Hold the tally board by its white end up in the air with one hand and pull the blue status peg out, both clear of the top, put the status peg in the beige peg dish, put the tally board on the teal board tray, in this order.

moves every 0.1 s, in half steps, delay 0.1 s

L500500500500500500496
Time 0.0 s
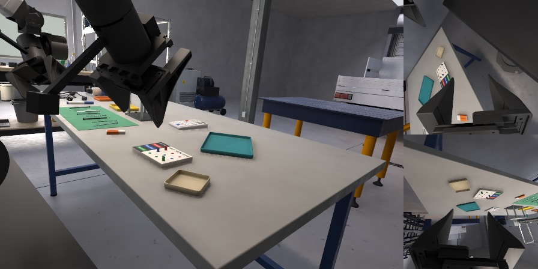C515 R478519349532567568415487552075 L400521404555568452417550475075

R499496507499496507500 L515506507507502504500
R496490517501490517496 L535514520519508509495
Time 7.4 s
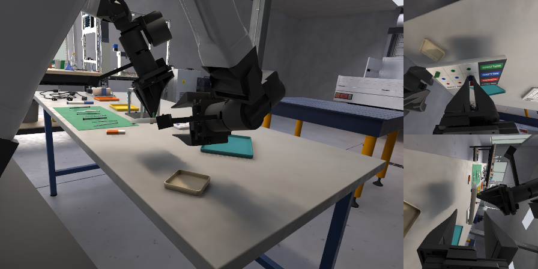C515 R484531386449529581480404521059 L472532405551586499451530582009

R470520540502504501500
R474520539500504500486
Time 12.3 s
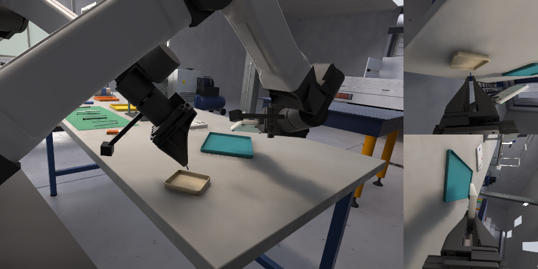C515 R540531407500533594494406533012 L497550369574567509483505598009

L503544503507500498500
hold
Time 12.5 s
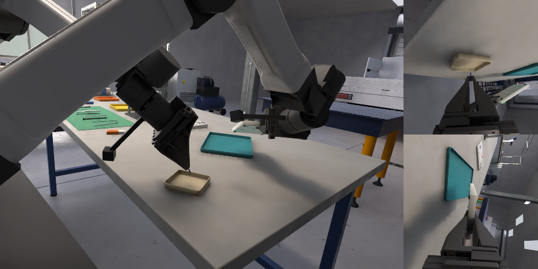C515 R540532407501534594495406534012 L498551369575565509484505599009

L496540502
L493544502
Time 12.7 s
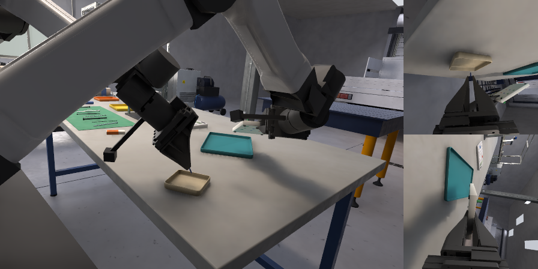C515 R540532407501534594495406534012 L498551369576564509484505599009

L492554503503500505500
R516496503 L489566506502500507500
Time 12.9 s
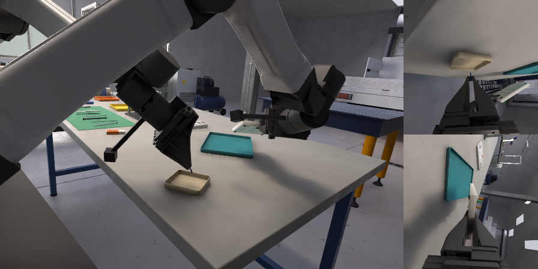C515 R540532407501534594496406534012 L498551369576564509484505599009

L486572507
L486576507499500507500
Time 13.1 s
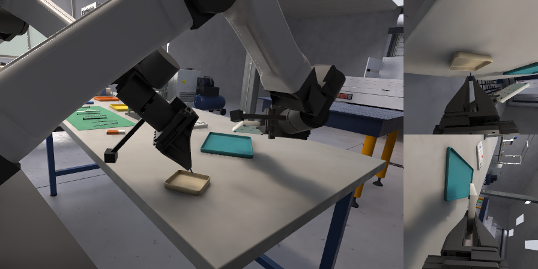C515 R540532407501534594496406534012 L498551369577564509484505599009

L486576504498500509500
L489568501496500507519
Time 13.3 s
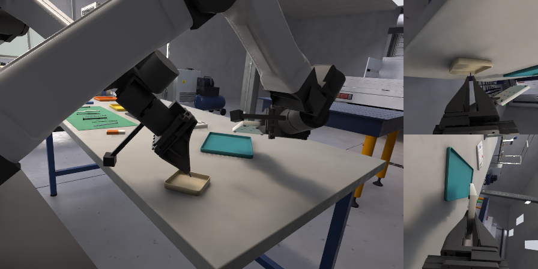C515 R540532407501534594496406534012 L498553370576564510483505598009

L491558498
hold
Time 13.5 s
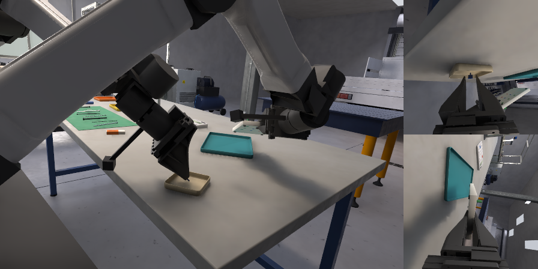C515 R540532407501534594496406534012 L497556370575565510483505598028

hold
hold
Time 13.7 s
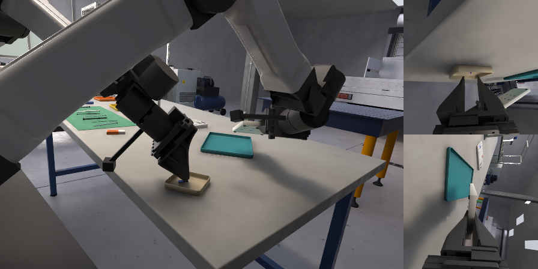C515 R540532407501534594496406534012 L498557370575565510483505598028

hold
R508462536507508495500 L492496501496500502500
R499434568512512489500 L490454502494498500500
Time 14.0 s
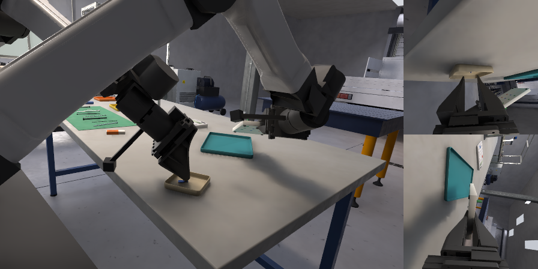C515 R540532407501534594496406534012 L498556370576565510483505598028

R488434603513516491500 L475436507495498503500
R478440626513520491500 L456422515493496508500
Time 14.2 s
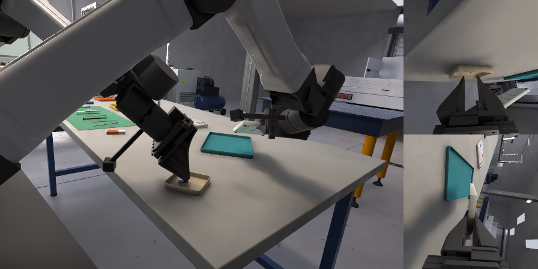C515 R540532408502535594497406535012 L498556370576565510483505598028

R466440643518520492500 L441408526493496508500
R465446644518520494500 L433402535493494508500
